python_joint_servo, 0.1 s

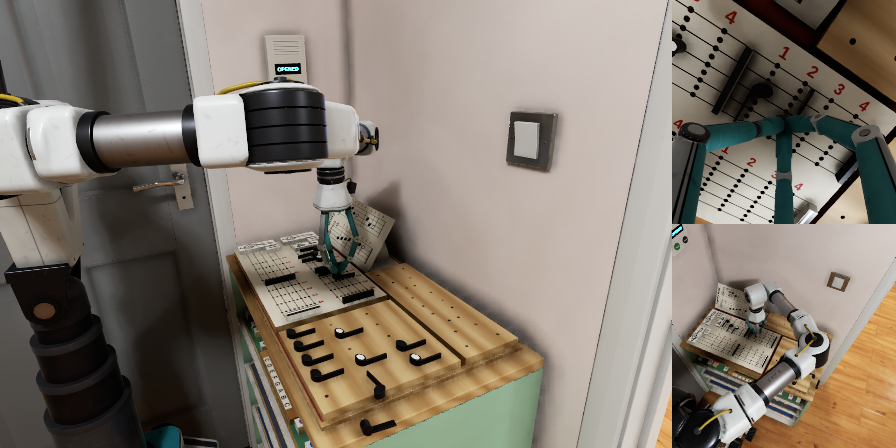R joints 98 29 -102 86 -87 80 -39, 566 -60 844, 0 -1 -100, 9 -100 1, 0, tips 0 -6 200, 5 3 200, -6 3 200. Torso joints 300. Base. Camera 280 -841 1249, 33 88 -34, 93 -37 -5
arm.servo_j([1.702, 0.513, -1.787, 1.499, -1.520, 1.391, -0.689])
arm.gripper.move(0.000)
arm.move_thumb(0.000, -0.006, 0.200)
arm.move_index(0.005, 0.003, 0.200)
arm.move_middle(-0.006, 0.003, 0.200)
torso.move(0.300)
base.move(0.000, 0.000, 0.000)

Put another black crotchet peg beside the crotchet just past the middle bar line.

arm.servo_j([1.693, 0.513, -1.789, 1.502, -1.523, 1.382, -0.681])
arm.move_thumb(0.000, -0.002, 0.198)
arm.move_index(0.000, 0.000, 0.198)
arm.move_middle(-0.001, 0.000, 0.198)
